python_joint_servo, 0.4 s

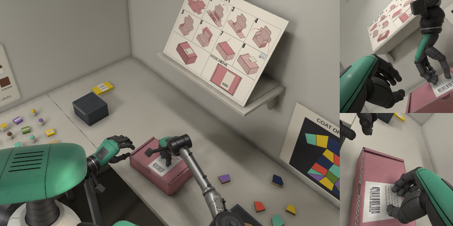R joints 75 40 -70 94 67 -58 8, 577 -68 884, 1 1 -100, 73 68 1, 27, tips 15 26 124, 21 68 125, 4 68 125, -13 70 122, -28 72 109. L joints 17 41 -39 130 -32 -35 65, 508 49 948, 76 -30 -58, -54 22 -81, 16, tips 15 -31 124, 20 -62 126, 4 -62 125, -12 -62 122, -27 -65 109. Torso joints 224. Base. Camera -251 -463 1972, 67 31 -68, 42 -91 0
right.servo_j([1.313, 0.691, -1.223, 1.641, 1.173, -1.016, 0.148])
right.gripper.move(0.027)
right.move_thumb(0.015, 0.026, 0.124)
right.move_index(0.021, 0.068, 0.125)
right.move_middle(0.004, 0.068, 0.125)
right.move_ring(-0.013, 0.070, 0.122)
right.move_little(-0.028, 0.072, 0.109)
left.servo_j([0.301, 0.713, -0.688, 2.272, -0.563, -0.612, 1.140])
left.gripper.move(0.016)
left.move_thumb(0.015, -0.031, 0.124)
left.move_index(0.020, -0.062, 0.126)
left.move_middle(0.004, -0.062, 0.125)
left.move_ring(-0.012, -0.062, 0.122)
left.move_little(-0.027, -0.065, 0.109)
torso.move(0.224)
base.move(0.000, 0.000, 0.000)

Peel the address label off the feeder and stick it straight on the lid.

right.servo_j([1.317, 0.705, -1.219, 1.690, 1.168, -1.047, 0.182])
right.gripper.move(0.031)
right.move_thumb(0.015, 0.024, 0.124)
right.move_index(0.021, 0.070, 0.125)
right.move_middle(0.004, 0.070, 0.126)
left.servo_j([0.300, 0.711, -0.688, 2.273, -0.566, -0.614, 1.138])
left.move_thumb(0.015, -0.030, 0.124)
left.move_index(0.021, -0.062, 0.126)
left.move_ring(-0.012, -0.063, 0.122)
